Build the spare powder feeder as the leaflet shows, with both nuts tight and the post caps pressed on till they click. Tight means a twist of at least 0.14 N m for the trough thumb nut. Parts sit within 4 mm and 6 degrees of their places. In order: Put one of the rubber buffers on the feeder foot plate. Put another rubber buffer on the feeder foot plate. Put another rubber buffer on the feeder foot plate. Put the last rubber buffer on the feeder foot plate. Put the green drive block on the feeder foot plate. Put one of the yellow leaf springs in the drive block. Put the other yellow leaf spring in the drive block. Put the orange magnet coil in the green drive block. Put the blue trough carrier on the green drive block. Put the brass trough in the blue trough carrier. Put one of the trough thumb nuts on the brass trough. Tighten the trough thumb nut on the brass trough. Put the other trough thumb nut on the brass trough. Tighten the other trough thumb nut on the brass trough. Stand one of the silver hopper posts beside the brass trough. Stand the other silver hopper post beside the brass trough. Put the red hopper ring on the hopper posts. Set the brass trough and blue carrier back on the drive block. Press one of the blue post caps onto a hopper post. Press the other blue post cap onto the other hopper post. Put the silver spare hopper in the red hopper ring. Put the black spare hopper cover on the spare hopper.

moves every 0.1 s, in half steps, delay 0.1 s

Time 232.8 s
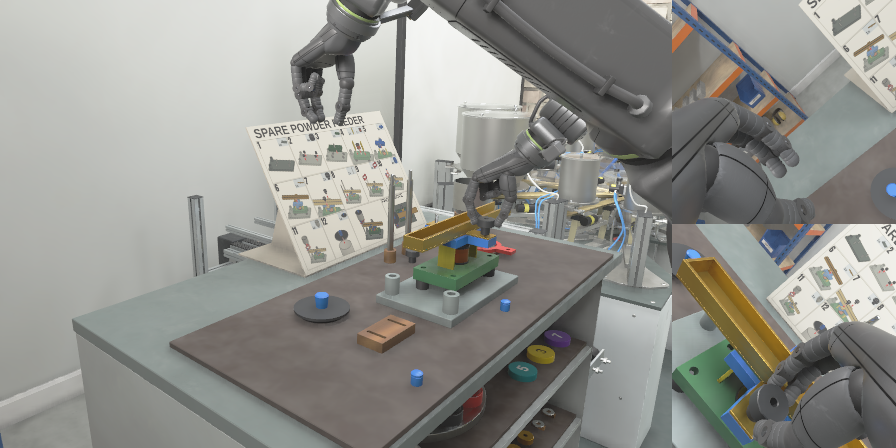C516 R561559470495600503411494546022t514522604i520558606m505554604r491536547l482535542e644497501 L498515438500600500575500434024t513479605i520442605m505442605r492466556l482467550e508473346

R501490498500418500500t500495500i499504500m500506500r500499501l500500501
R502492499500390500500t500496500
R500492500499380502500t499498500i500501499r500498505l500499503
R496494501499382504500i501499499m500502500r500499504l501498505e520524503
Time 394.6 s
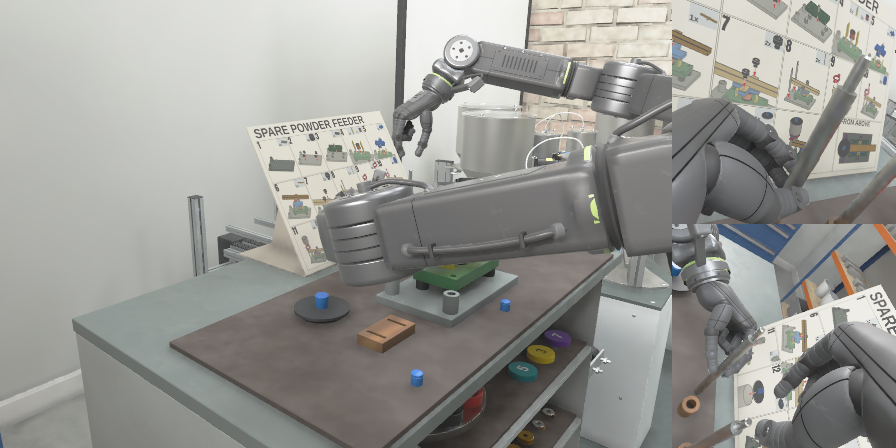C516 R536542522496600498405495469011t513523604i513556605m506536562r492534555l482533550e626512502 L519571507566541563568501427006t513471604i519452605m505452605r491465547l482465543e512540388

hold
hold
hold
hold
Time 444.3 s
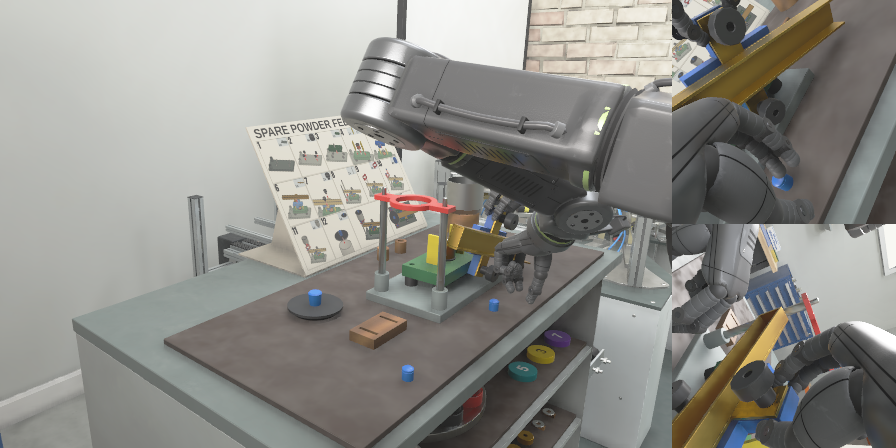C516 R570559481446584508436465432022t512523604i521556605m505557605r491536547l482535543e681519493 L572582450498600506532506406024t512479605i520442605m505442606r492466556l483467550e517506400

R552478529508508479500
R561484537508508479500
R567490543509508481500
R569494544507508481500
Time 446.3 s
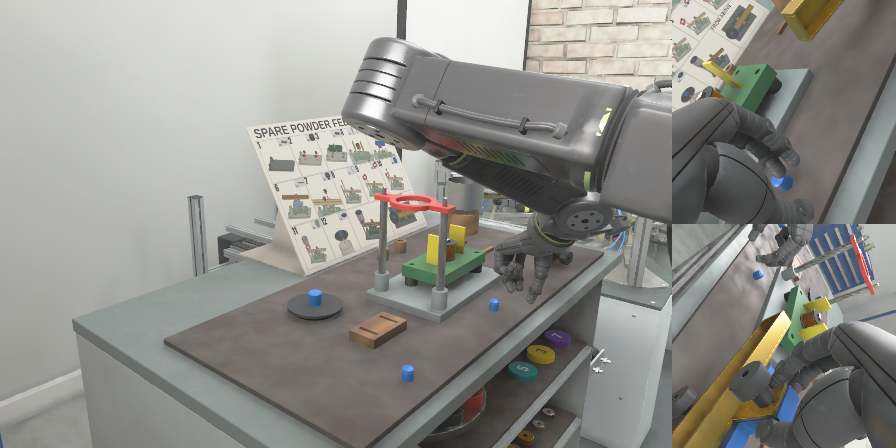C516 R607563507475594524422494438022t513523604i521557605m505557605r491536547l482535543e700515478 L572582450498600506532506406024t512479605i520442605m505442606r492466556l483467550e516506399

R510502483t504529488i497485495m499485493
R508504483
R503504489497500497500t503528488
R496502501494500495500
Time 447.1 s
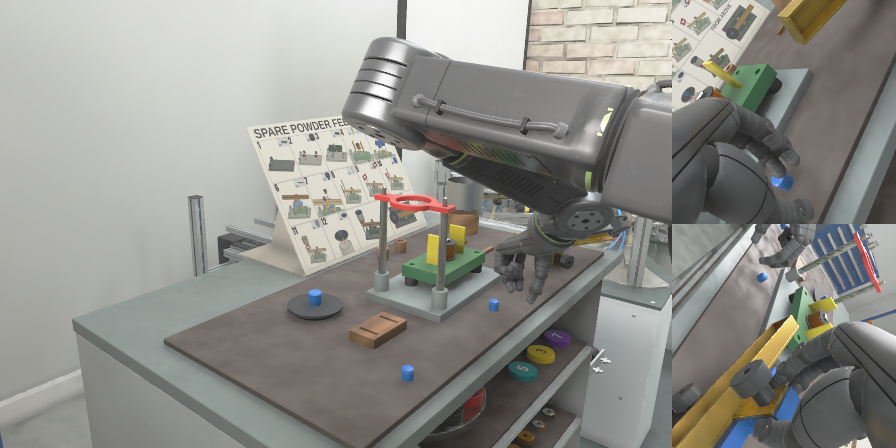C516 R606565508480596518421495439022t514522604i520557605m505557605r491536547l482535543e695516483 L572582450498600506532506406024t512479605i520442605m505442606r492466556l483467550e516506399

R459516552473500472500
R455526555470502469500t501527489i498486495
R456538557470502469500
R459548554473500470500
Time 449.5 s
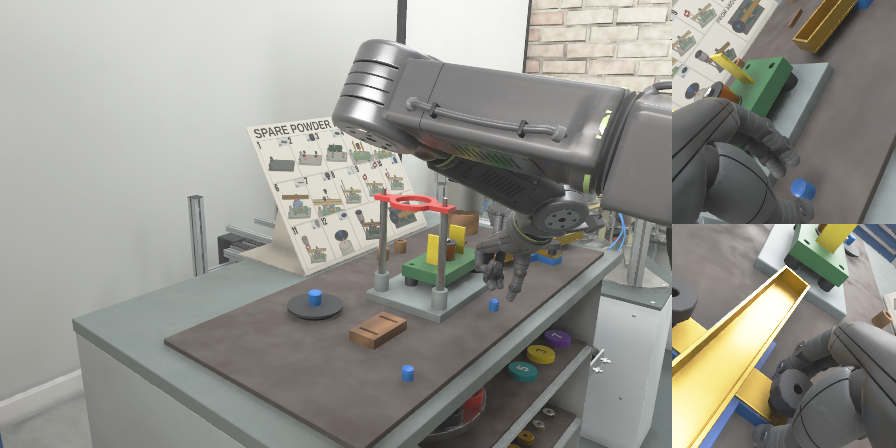C516 R591589528506599491420500440027t513519604i520559605m506559605r491536547l482535543e658525501 L564583455498600505534506406024t512479605i520442605m505442606r492466556l483467550e514506396

Rt500491500i500509500m500508500r500500502l500500502 L494498500
R501494496t500492500i500507500m499507500r500499503l500499503
R499474498t500495500i500504500r500498506l501498505 L499498498
R498452501t500499500r500499503
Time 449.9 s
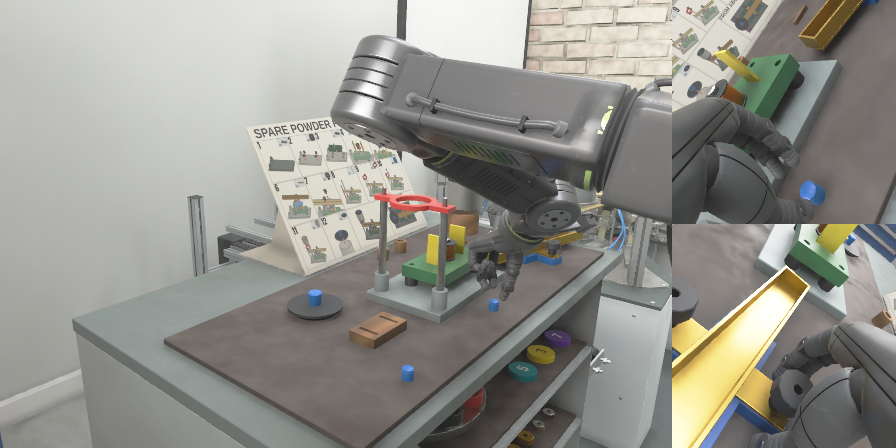C516 R591588528506599491420500440042t513512604i520566605m506566605r491534550l482534546e658525501 L563583455498600505535506406024t512479605i520442605m505442606r492466556l483467550e514505396

R501438502498506501500l500500503
R504436501494514502500r500500502l500500501
R512450499488526501500l500500502
R518466497484536503500
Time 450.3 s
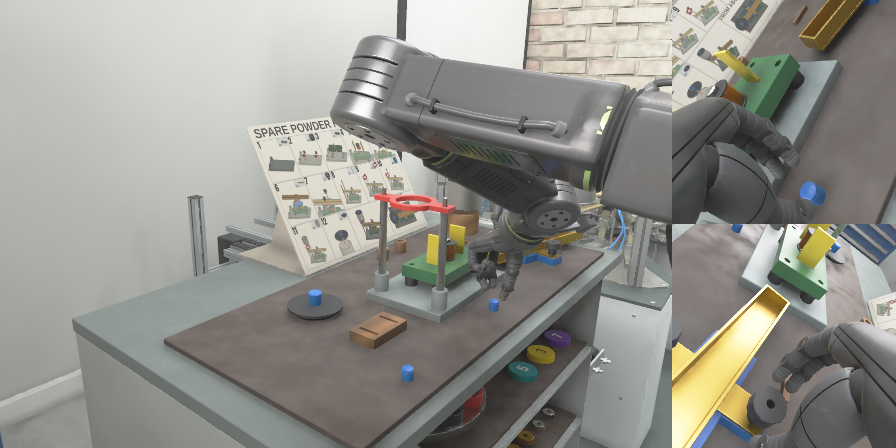C516 R591579528505599488417498445042t513512604i520566605m505566605r491534553l482533549e661522501 L563583455498600505535506406024t512479605i520442605m505442606r492466556l483467550e514506396

R524478495482544503500r500500502
R525484493480546504500
R525488493480546504500
R525488493480546504500
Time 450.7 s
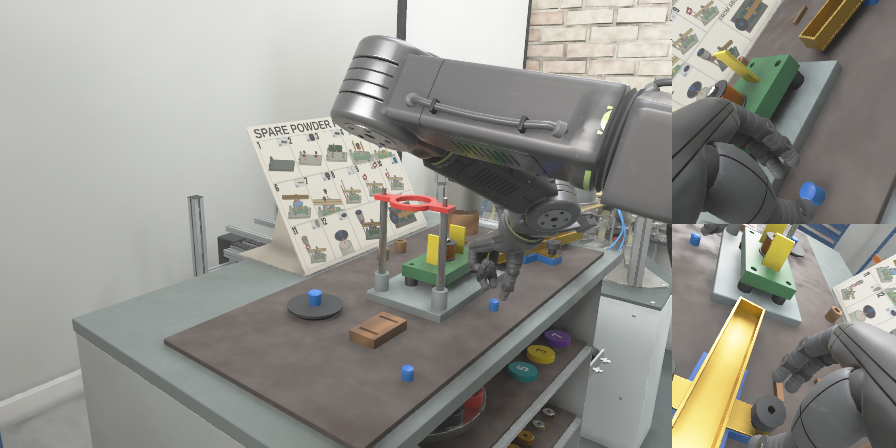C516 R595576528499597478406492468042t513512604i520566605m505566605r491534555l482533550e670521498 L563583455498600505535506406024t512479605i520442605m505442606r492466556l483467550e514506396

R523488493480546504500
R525488493480546504500
R525488493480546504500
R527488492480548502500
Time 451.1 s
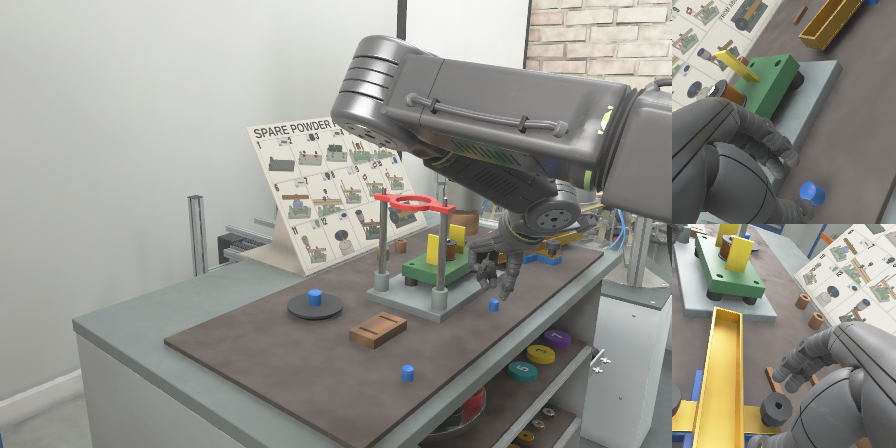C516 R598574527490594468401488494042t513512604i520566605m505566605r491534555l482533550e678520494 L563583455498600505535506406024t512479605i520442605m505442606r492466556l483467550e514506396

R526488490480548502500
R524490491480546504500
R522490491480546504500
R523494493480546504500
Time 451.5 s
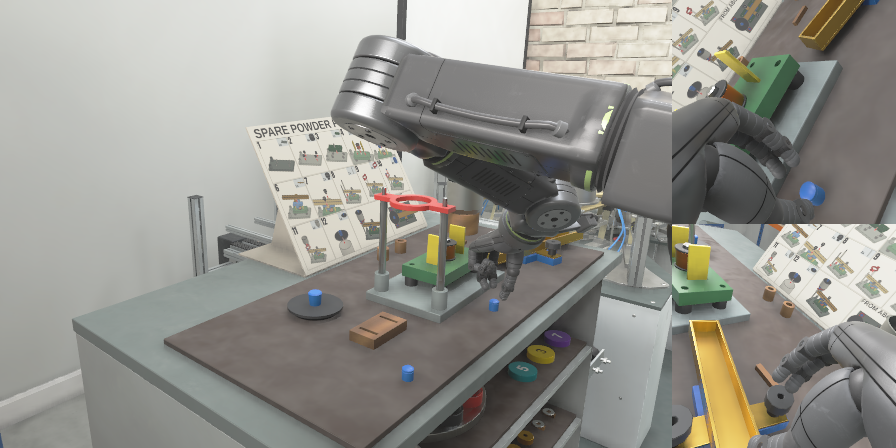C516 R602573525479590462403487522042t513512604i520566605m505566605r491534555l482533550e686518490 L563583455498600505535506406024t512479605i520442605m505442606r492466556l483467550e514506396

R521496494480546504500
R519500494482546503500
R517502493482546503500
R517506493482546503500e532494474
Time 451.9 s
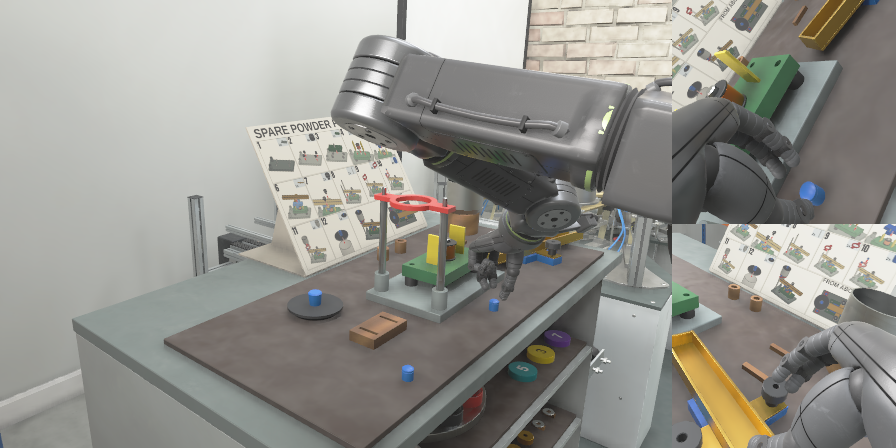C516 R605572525468585460413489548042t513512604i520566605m505566605r491534555l482533550e692516485 L563583455498600505535506406024t512479605i520442605m505442606r492466556l483467550e514506396

R514508492480546504500e529496477
R510512493480546504500e525496480
R509514495480546504500e520496484
R507514496482544503500
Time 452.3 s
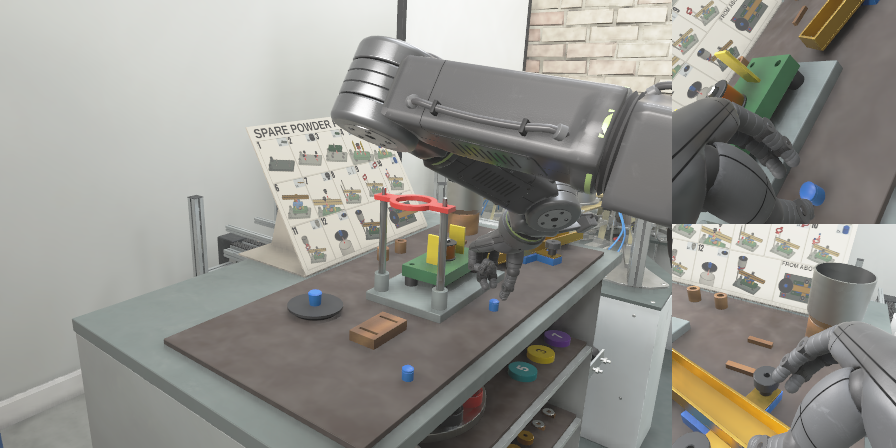C516 R606574524457581460426494567042t513512604i520566605m505566605r491534555l482533550e696515482 L563583455498600505535506406024t512479605i520442605m505442606r492466556l483467550e514506396

R505514496484538503500
R503512495488530501500
R501508496
hold
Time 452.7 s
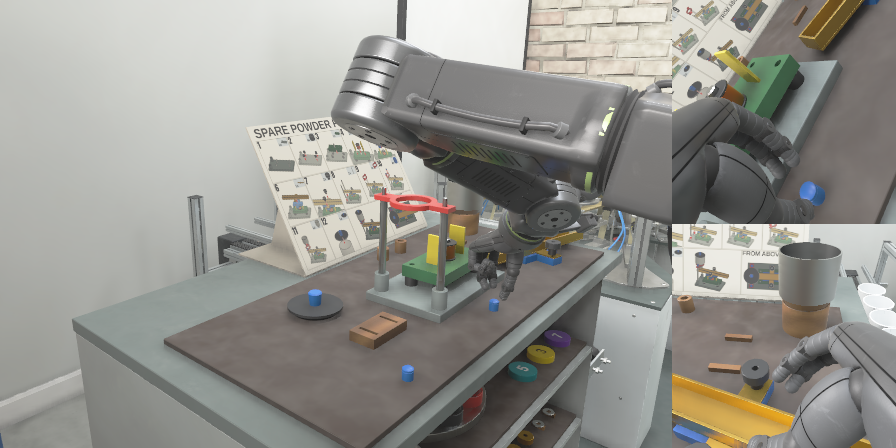C516 R607577524447577463443500582042t513512604i520566605m505566605r491534555l482533550e698514480 L563583455498600505535506406024t512479605i520442605m505442606r492466556l483467550e514506396

hold
hold
hold
R493510492 L499510496
R488522487 L499522496
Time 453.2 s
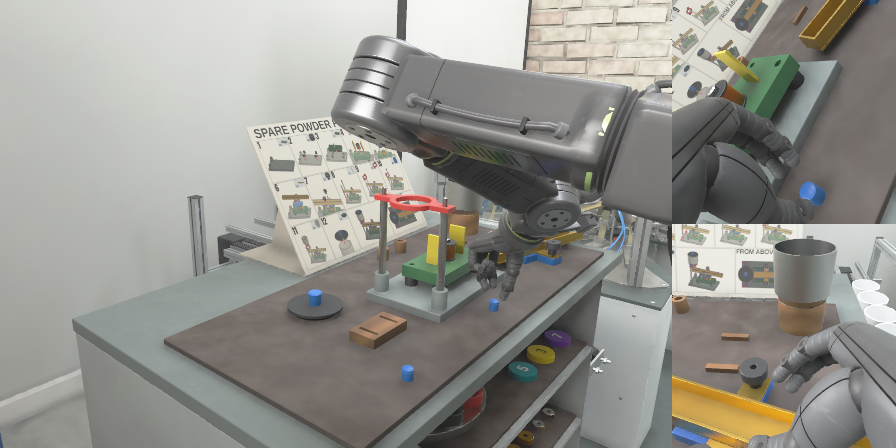C516 R607577524447577464443500582042t513512604i520566605m505566605r491534555l482533550e698514480 L563583455498600505535506406024t512479605i520442605m505442606r492466556l483467550e514506396

R482528482 L499530498
R481526485 L499528498
R483522484 L499520498
R486518487
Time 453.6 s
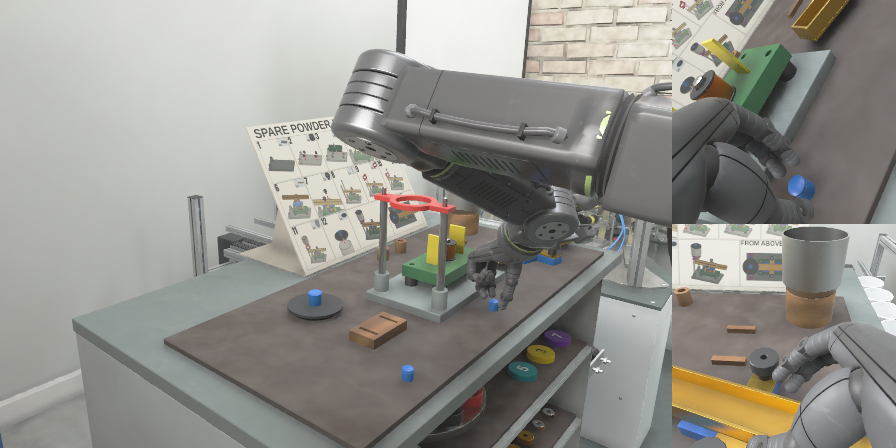C516 R604582522447577464443500582042t513512604i520566605m505566605r491534555l482533550e696515482 L563588456498600505535506406024t512479605i520442605m505442606r492466556l483467550e514510397

R491512490
hold
hold
R499500496
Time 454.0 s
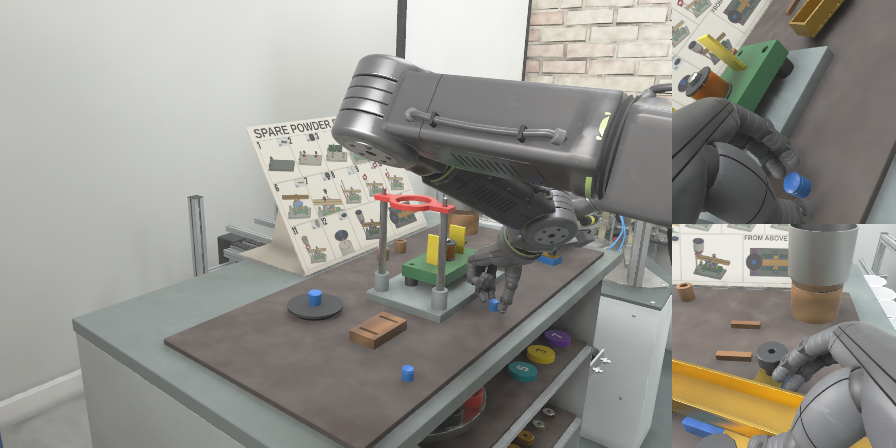C516 R603583521447577464443500582042t513512604i520566605m505566605r491534555l482533550e695516483 L563588455498600505535506406024t512479605i520442605m505442606r492466556l483467550e514510397

hold
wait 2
R494504495t500503500i500497500m500497500 Lt500496500i500503500m500504500
R491508492t500509500i500495500m500495500 L499500498t500494500i500505500m500506500
R491510492t500505500i500495500m500495500 Li500505500m500506500
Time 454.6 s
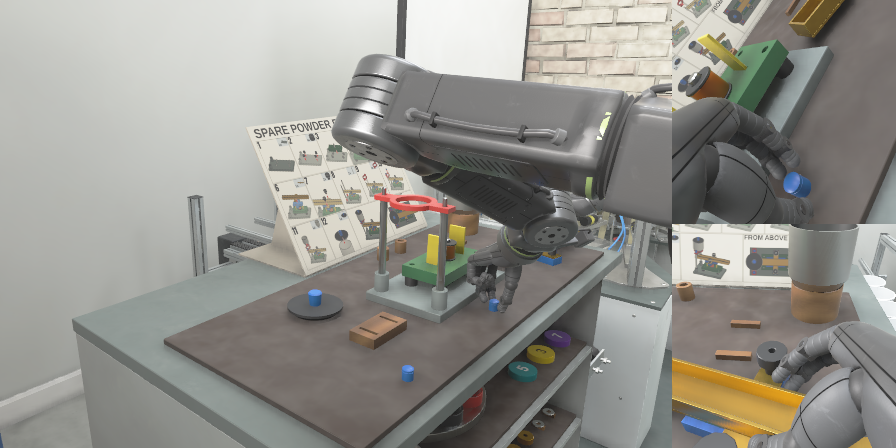C516 R603584521447577464444499583037t513515604i520564605m505564605r491534555l482533549e695516483 L563588455498600505535506406019t512476605i520445605m505445606r492466556l483467550e514510397

R490510493t500504500i500495500m500495500 Lt500495500i500506500m500506500
Rt500503500i500498500m500498500 Lt500495500i500506500m500506500
R491508492t501511498i499495499m500495498r500500498l500500499 Lt500495500i500506500m500506500
Rt501519495i499491498m499492497l500500498 Lt500498499i500502499m500502499
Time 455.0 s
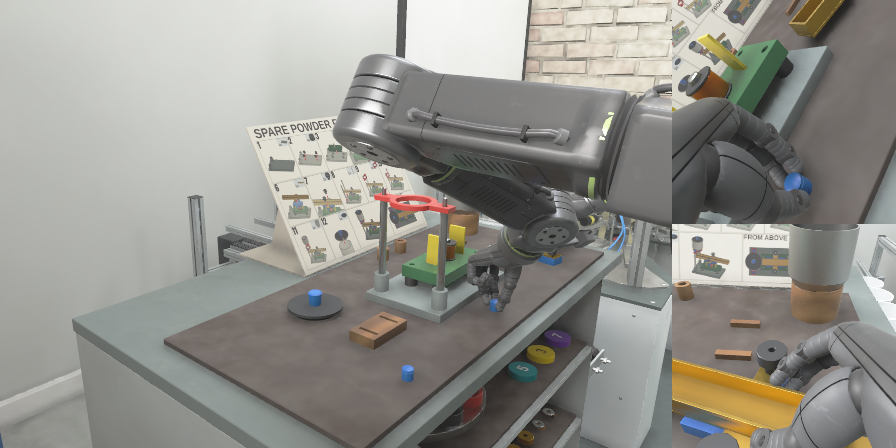C516 R602584521447578465444499583033t513517605i520562605m506562605r491534555l482532549e694516483 L563588455498600505535506406009t512473605i520451606m505451606r492466556l483467550e514510397

Rt502521494i499490498m499491497r500500498 L500496500t501490496i499504498m500504497r500500499l500500499
Rt502522494i499490498m499490497r500500498l501501498 L499476498500498500500t502482493i498507497m500507496r500500497l500500498
Rr500500498l501501498 L500452494500494500500t503478491i498510496m500510495e501464496
Rm500491498r500500498 L503422480500482500500i498511496l500500498e507440496
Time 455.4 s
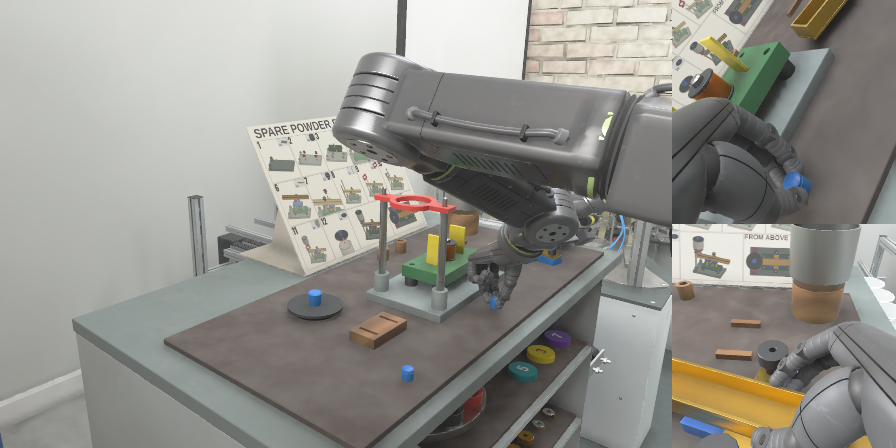C516 R602584521447577465443499582031t513517604i520560605m505561605r491534553l483533546e694516483 L563585455498600505536506407006t513470604i520451605m505452605r492466553l482467549e514508397

Rr500500498l500500498 L505404467500468500500t502481492r500500498l500500498e523402500
L508392456500458500500r500500498e544372502
L509392452500454500500r500500498l501500498e562350499
Rr500500498l500501499 L508406456500460500500e566362491
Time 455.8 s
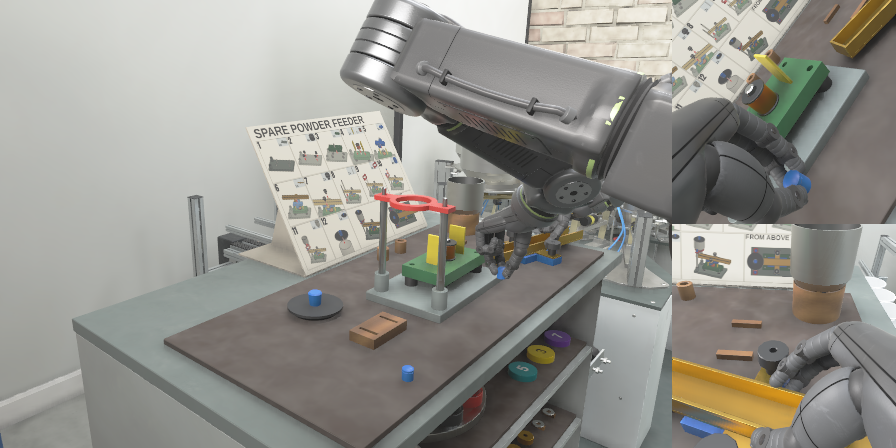C516 R602584521447577465443499582031t513517604i520560605m505560605r491535552l482533544e694516483 L564571451497600506550506414005t513470604i521451605m506452605r492466552l482467547e516497396

L506428465500468500500t502482493r500500498l500500498e559390489
L503456476498480501500e541432490
Rt501522494m500492498r500501498l500501499
Lr500499498l500499498
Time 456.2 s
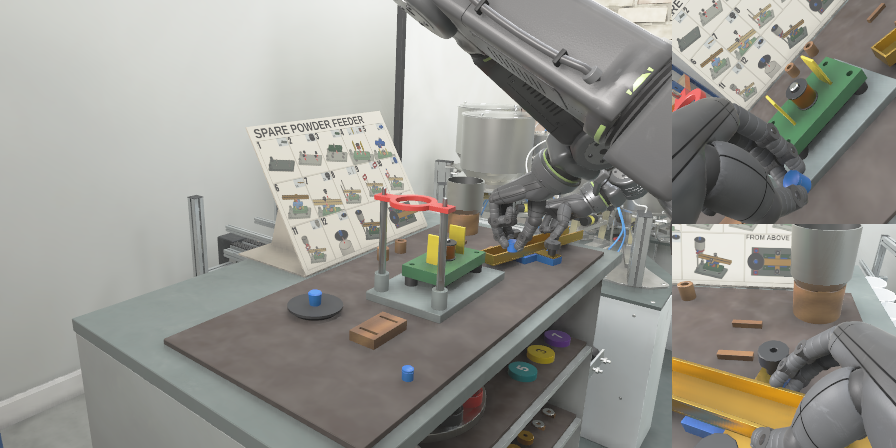C516 R602584521447577465443499582031t513517604i520560605m505560605r491535551l482534544e694516483 L565560445496600505564506424005t513470604i521451605m506452605r492466550l482467545e525477395

hold
Rr500501498
hold
Lr499499499l500499500
hold
L498500499
hold
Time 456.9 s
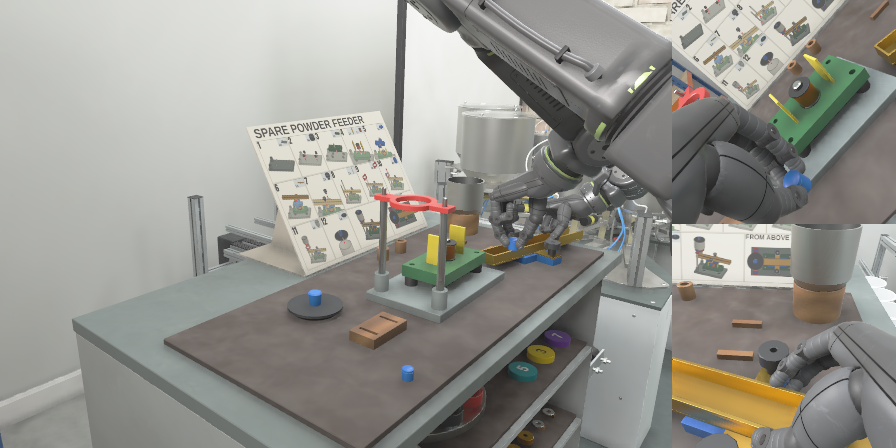C516 R602584521447577464443499582031t513517604i520560605m505560605r491537549l482535543e694516483 L565560445496600504565506424005t513470604i521451605m506452605r491465547l482465543e526476394

hold
R496506495t501511498i500495499m500496499
R498504494t501500500i500499500m500499500
Rt500499500i500501500m500501500
Rt500499500i500502500m500502500
R496506493t500499500i500503500m500502500 L499498498
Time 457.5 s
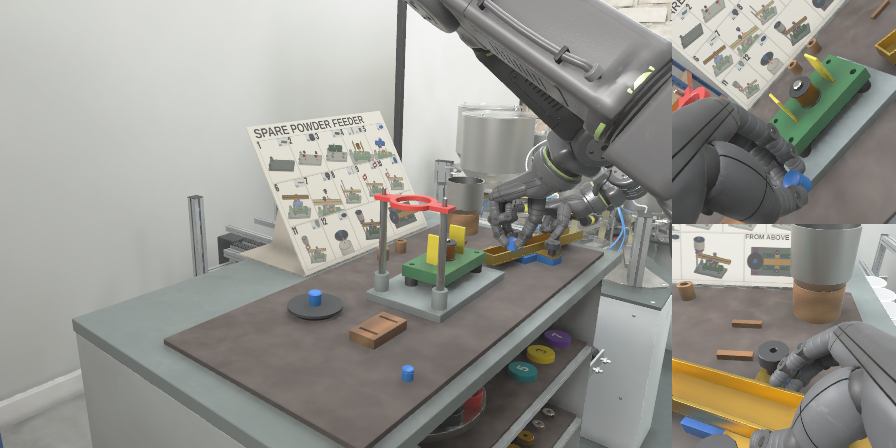C516 R602584521447577464443499582034t513515605i520561605m505561605r491537548l482535543e694516483 L565560445496600504565506424005t513470604i521451605m506452605r491465547l482465543e526476394

Rt500498500i500503500m500503500
Rt500497500i500503500m500503500
Rr500500501
hold
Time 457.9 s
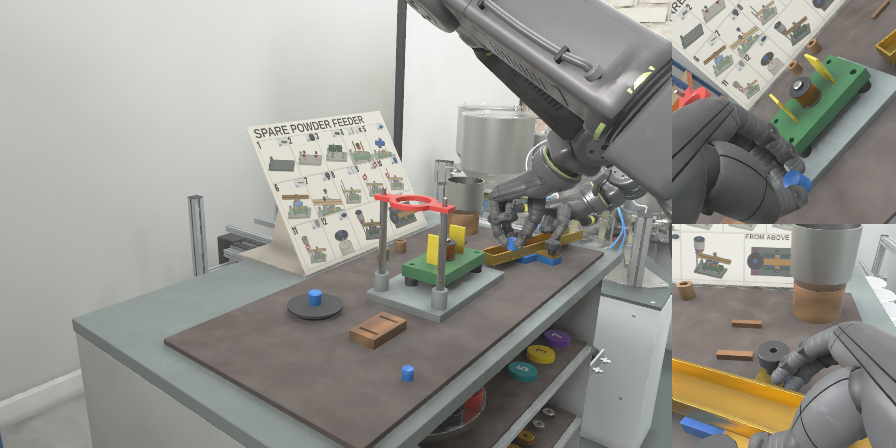C516 R602584521447577465443499582039t513513605i520564605m505564605r491536548l482535543e694516483 L565560445496600504565506424005t513470604i521451605m506452605r491465547l482465543e526476394

hold
hold
R495504491504500491500
R495502491510500483500r500501500 Lt503482493i497511495r500499500
R494502493510500483500
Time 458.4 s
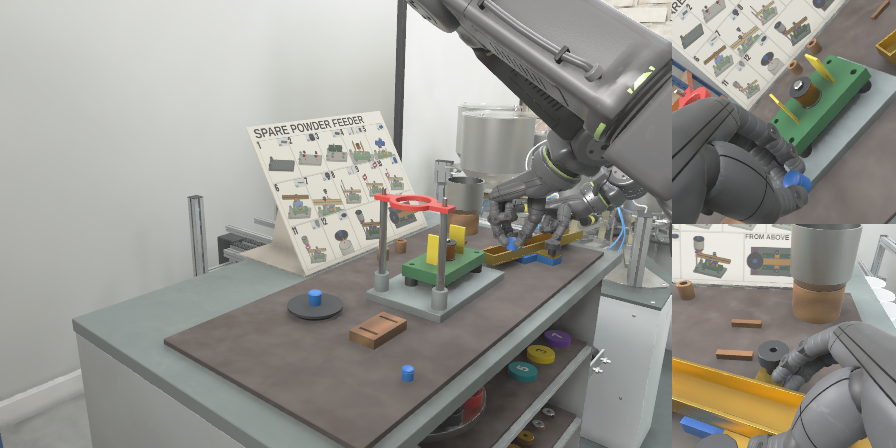C516 R602584521449579466443499582041t513511605i520565605m505565605r491536549l482535543e694515483 L565560445496600504565506424005t513470604i521451605m506452605r491464547l482465543e526476394

R494502495
hold
hold
R498500494
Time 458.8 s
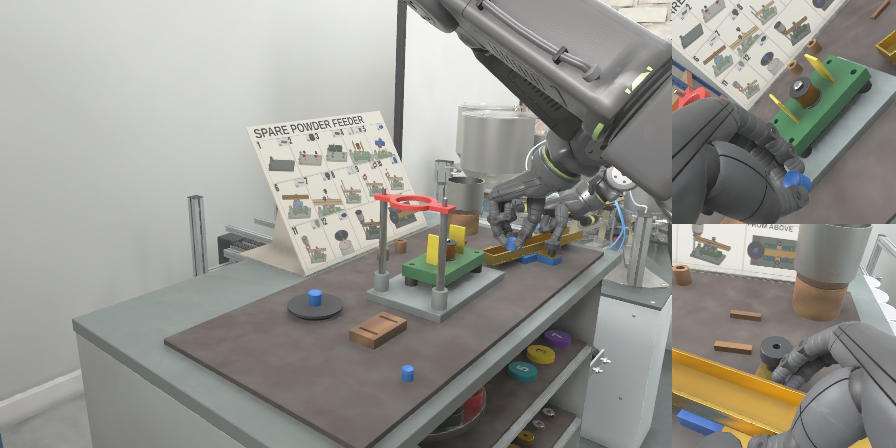C516 R601585521454583469443500582042t513511605i520565605m505565605r491537549l482535543e694515484 L564560445496600504565506424005t513470604i521451605m506453605r491464547l482465543e526476394

hold
hold
R499500496
Rt500506500i500495500m500495500r501497507l501498507
